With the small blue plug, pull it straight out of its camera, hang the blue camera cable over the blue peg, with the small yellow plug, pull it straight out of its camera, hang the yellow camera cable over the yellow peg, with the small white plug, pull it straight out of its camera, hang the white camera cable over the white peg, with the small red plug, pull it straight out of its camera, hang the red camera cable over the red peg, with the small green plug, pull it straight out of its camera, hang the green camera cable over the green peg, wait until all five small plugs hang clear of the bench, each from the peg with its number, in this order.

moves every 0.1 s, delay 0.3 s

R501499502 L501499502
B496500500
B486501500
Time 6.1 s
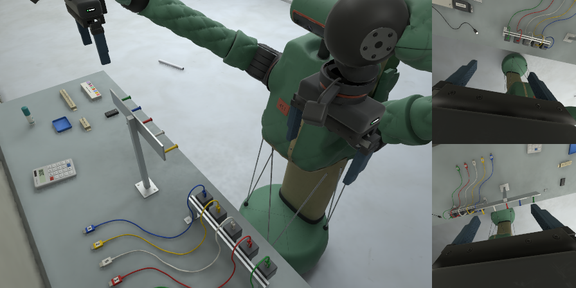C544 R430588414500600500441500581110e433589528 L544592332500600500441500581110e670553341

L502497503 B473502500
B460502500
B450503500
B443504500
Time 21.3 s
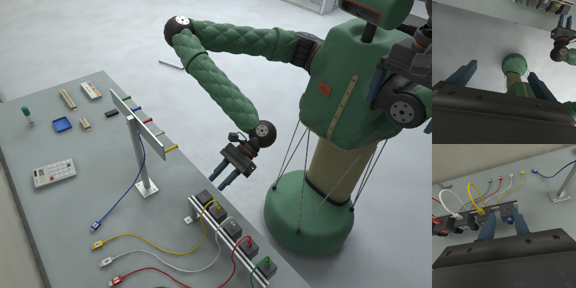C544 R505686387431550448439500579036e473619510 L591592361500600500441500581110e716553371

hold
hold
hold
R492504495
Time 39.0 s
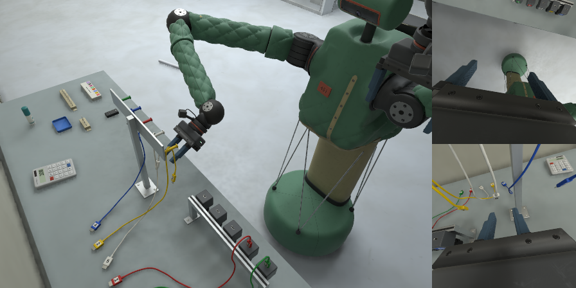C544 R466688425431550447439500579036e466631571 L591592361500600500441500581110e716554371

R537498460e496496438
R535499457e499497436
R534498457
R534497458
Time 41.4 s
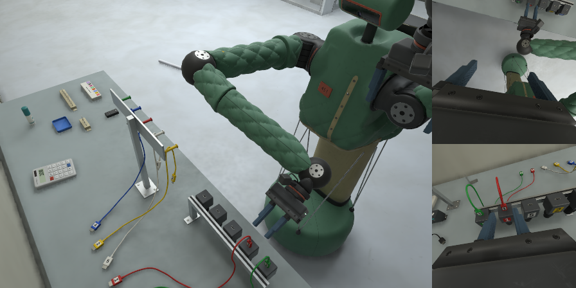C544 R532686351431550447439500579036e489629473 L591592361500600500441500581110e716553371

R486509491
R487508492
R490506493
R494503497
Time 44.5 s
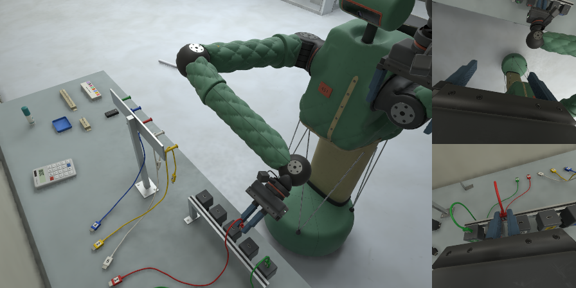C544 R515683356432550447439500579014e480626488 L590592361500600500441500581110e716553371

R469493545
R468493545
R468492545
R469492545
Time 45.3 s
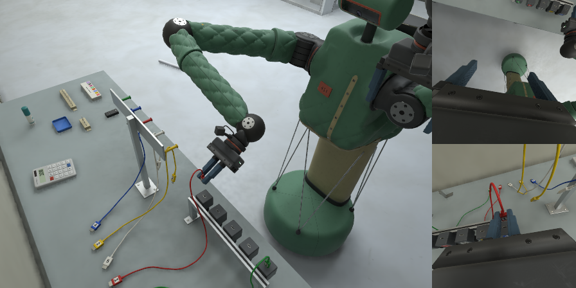C544 R488677394431550447439500579014e467624535 L590592361500600500441500581110e716553371

R468491543e502502554
R466489540e505501550
R467487535e506502545
R469481530e507500539
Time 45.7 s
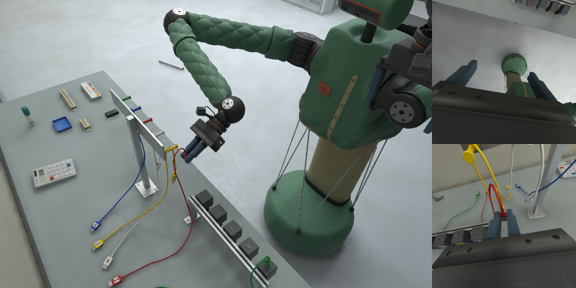C544 R474674413431550447439500579014e466624561 L591592361500600500441500581110e716553370

R474474525e507497533
R484465515e506491520
R494458507e506483507
R498455504
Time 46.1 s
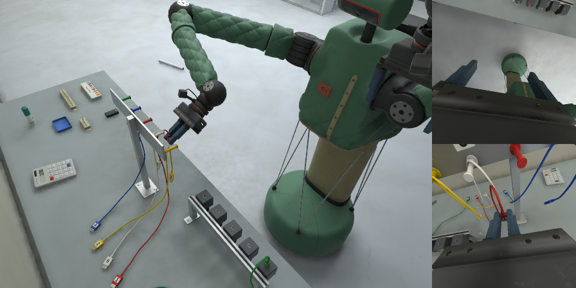C544 R459668427431550447439500579014e469624580 L590592361500600500441500581110e716553370

R495458507
R488470515
R481482522
R478499519
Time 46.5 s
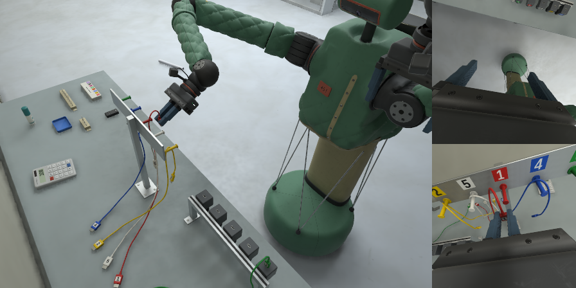C544 R456651431431550447439500579014e472617585 L590592361500600500441500581110e716553370

R480514510
R484524500e496511497
R489528494e494511491
R495533493e493513489
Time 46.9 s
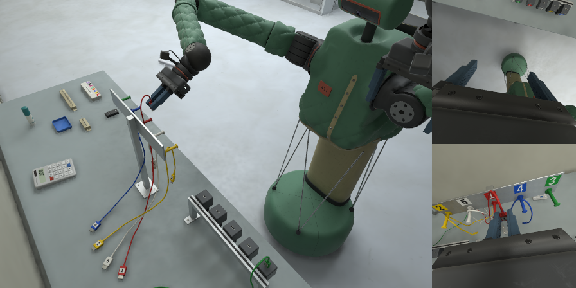C544 R448646438431550447439500579014e474620592 L590592362500600500441500581110e716553370

R498538494e493515489
R500542496
R501545497
R501546498
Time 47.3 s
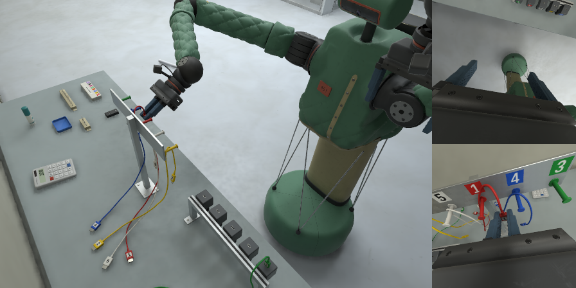C544 R443660435431550447439500579014e472625590 L590592361500600500441500581110e716553370

R502544497
R502535498e495515489
R502525499
R501512500
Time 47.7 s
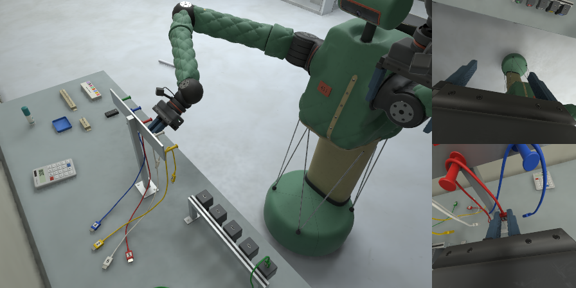C544 R443680434431550447439500579014e469634586 L590592362500600500441500581110e716553370

hold
hold
hold
R501499501
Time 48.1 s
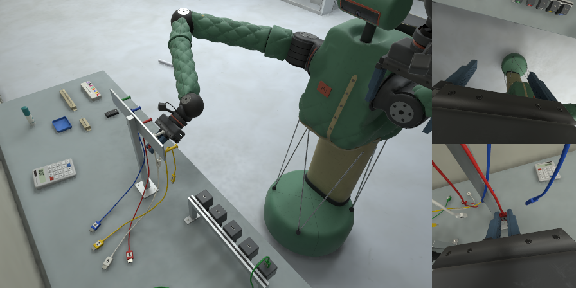C544 R443690433431550447439500579014e469637585 L590592361500600500441500581110e716553371

hold
hold
hold
hold
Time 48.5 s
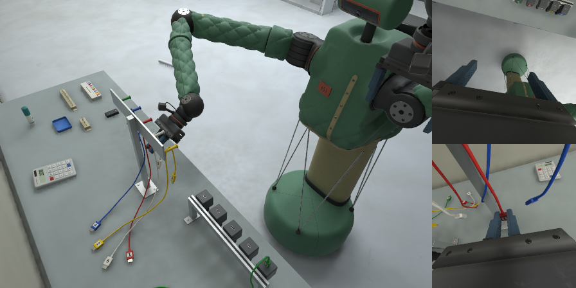C544 R443690433431550447439500579014e469637585 L590592361500600500441500581110e716553370

hold
R501498500500500500522
hold
hold
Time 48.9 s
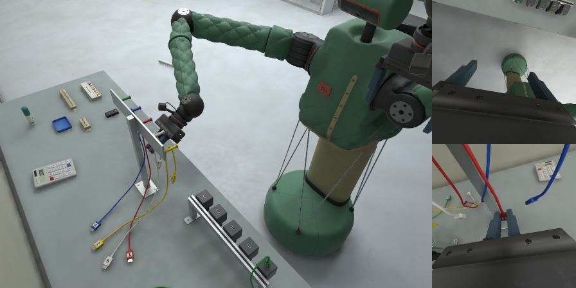C544 R443690433431550447439500579014e469637585 L590592361500600500441500581110e716553371

R500499501
hold
R507497506
R518495513
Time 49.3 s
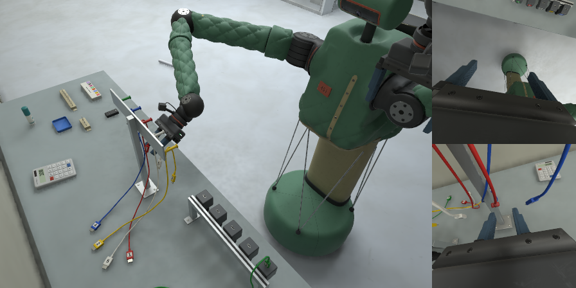C544 R443690433431550447439500579036e469637585 L590592361500600500441500581110e716553371

R530493520
R540492524e505498514
R544493511
R545495488
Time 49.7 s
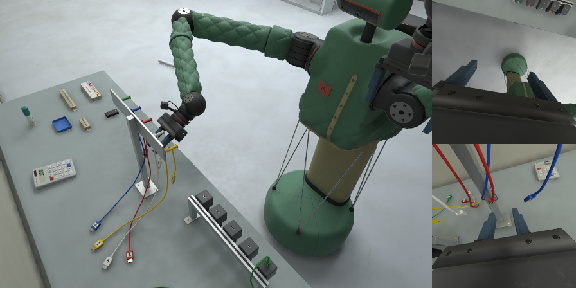C544 R448689437431550447439500579036e470637590 L590592361500600500441500581110e716553371

R542497468
R537499459e486495440
R534500457e489494436
R535498456e492495433
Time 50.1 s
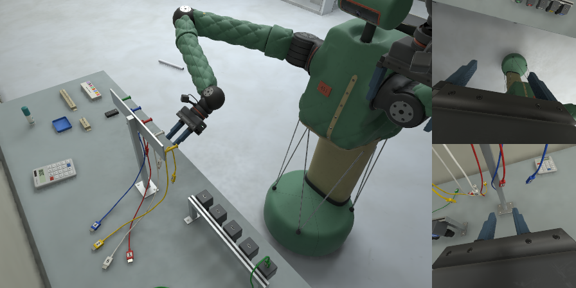C544 R467686437431550447439500579036e468635581 L591592362500600500441500581110e716553371

R535497457e495496435
R535497457
R533498457
R533499457
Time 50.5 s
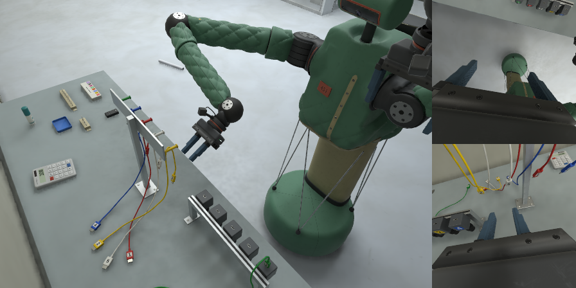C544 R481687418431550448439500580036e465632554 L590592361500600500441500581110e716553371

R533499458
R533498458
R533497458
R533498458
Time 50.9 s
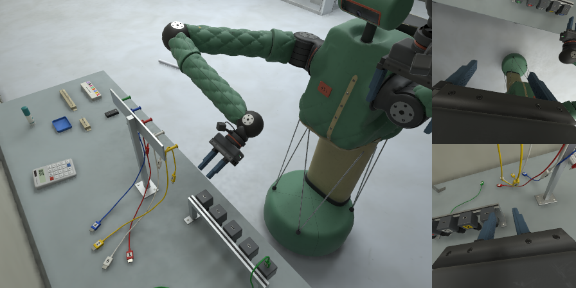C544 R496686399431550448439500580036e466632527 L591592361500600500441500581110e716553371

R533498458
R534498457
R534498458
R533499458
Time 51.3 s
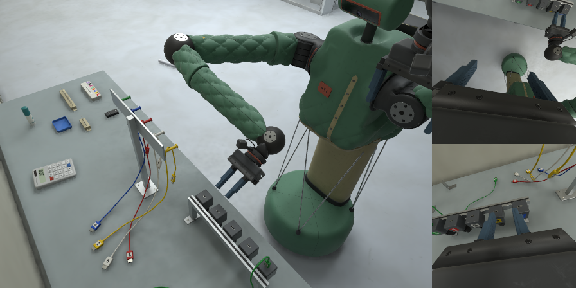C544 R511686380431550448439500580036e473632502 L591592361500600500441500581110e716553371

R534498457
R533498458
R533497458
R531497461
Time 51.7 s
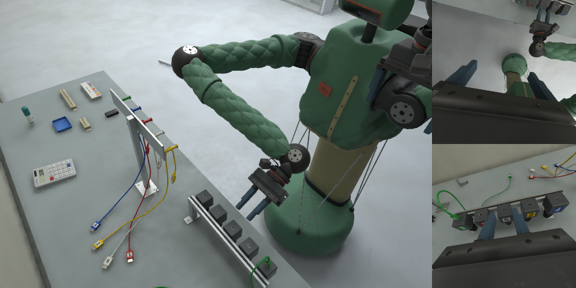C544 R525686361431550448439500580036e484633480 L591592361500600500441500581110e716553371

R527497467
R520498476
R511498487e512510484
Re505507493
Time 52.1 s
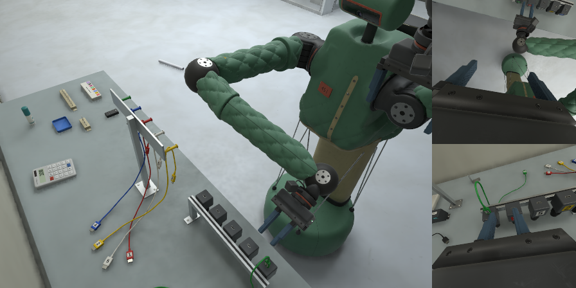C544 R539686342431550448440500580036e496633463 L591592361500600500441500581110e716553371

hold
hold
R500499500
R493504495
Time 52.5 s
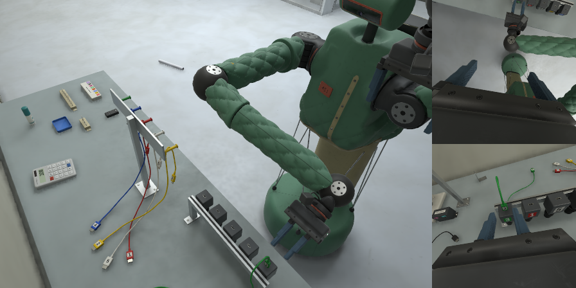C544 R543686337431550448439500580036e499634459 L590592361500600500441500581110e716553371

R484509490
R481511489
R483510490
R489506494
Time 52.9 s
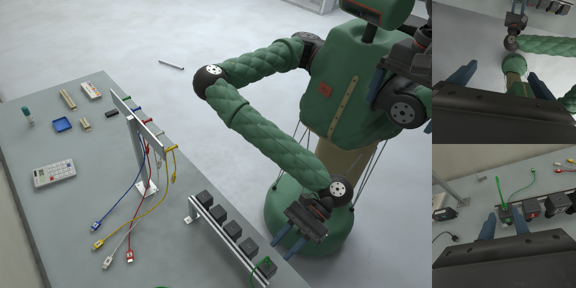C544 R541688335431550447439500579036e499635459 L591592361500600500441500581110e716553371

R495502497
hold
hold
R500498502500501500472
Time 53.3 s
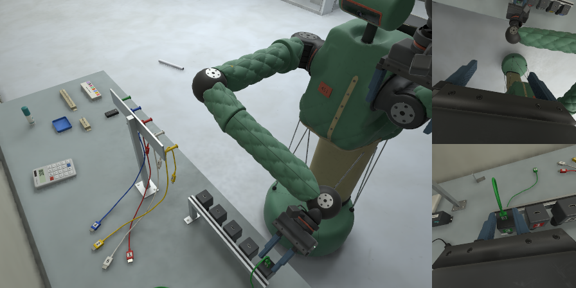C544 R534692331431550447439500579036e499637459 L590592361500600500441500581110e716553371

hold
hold
hold
hold
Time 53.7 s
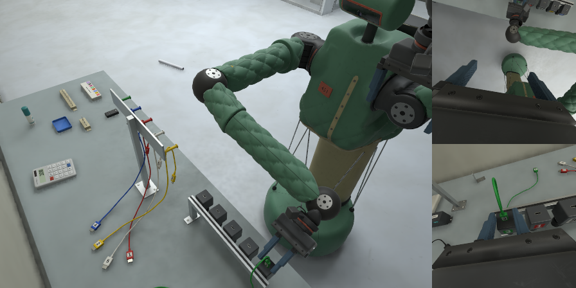C544 R534692331431550448440500580028e499638459 L591592361500600500441500581110e716553371

R500496502
R500493502
R500489502
R500485502e501500499
R500481502e501499499
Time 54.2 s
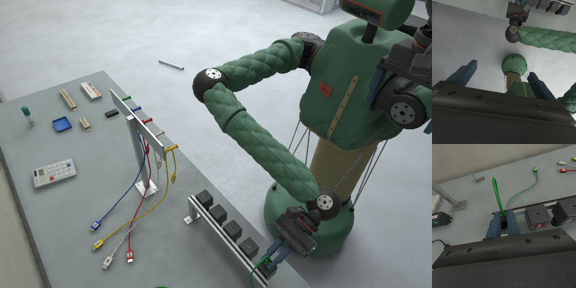C544 R534692331431550448440500580014e499637459 L591592361500600500441500581110e716553371

R501483501
R501488500
hold
hold
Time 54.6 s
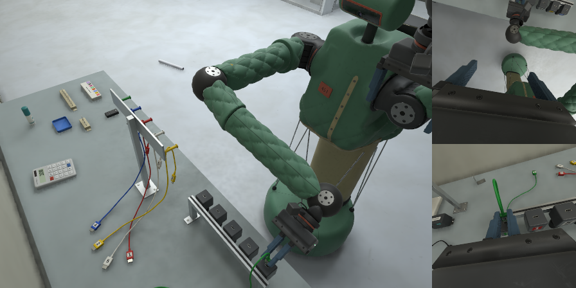C544 R534686331431550448440500580014e499635460 L591592362500600500441500581110e716553371

hold
hold
hold
R491497514
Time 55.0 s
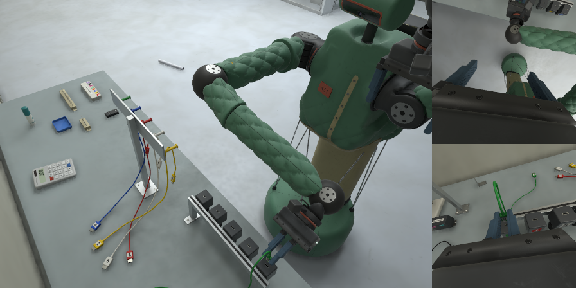C544 R534685331431550448440500580014e499634460 L591592361500600500441500581110e716553371

R481496528
R472495539
R469495544
R467494547500500500500e471501543
R468495545
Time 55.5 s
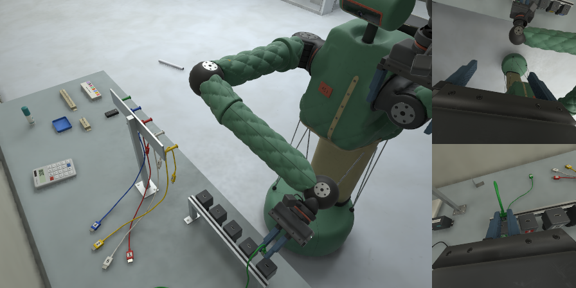C544 R529684338431550448440500580014e491632469 L591592361500600500441500581110e716553371

R467495545500500500500
R467495546
R468495546
R467495546
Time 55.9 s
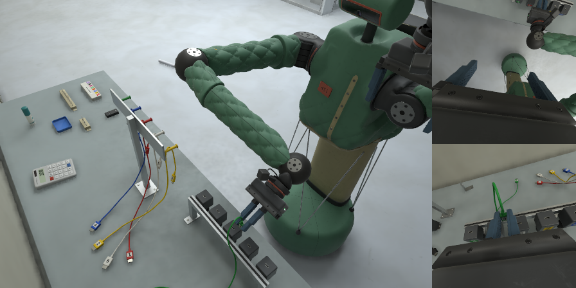C544 R515682357431550447439500580014e479630490 L590592361500600500441500581110e716553371

R466494547
R467495545
R467495546
R467495546500500500500
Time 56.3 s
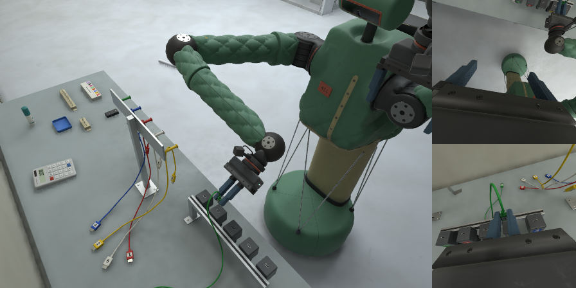C544 R500681377431550447439500579014e470629513 L591592361500600500441500581110e716553371

R467494546
R468495545
R466495547
R467495547
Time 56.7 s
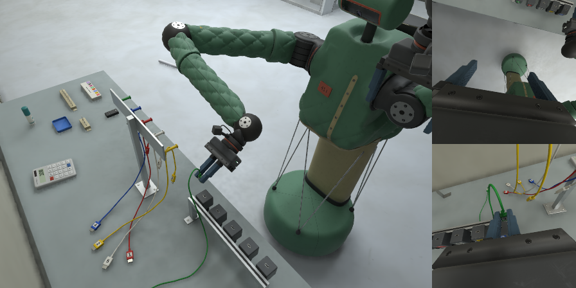C544 R486679396431550447439500579014e465629538 L591592361500600500441500581110e716553371

R467495546
R467495546e506505558
R467495546e509504557
R468494545e511506555
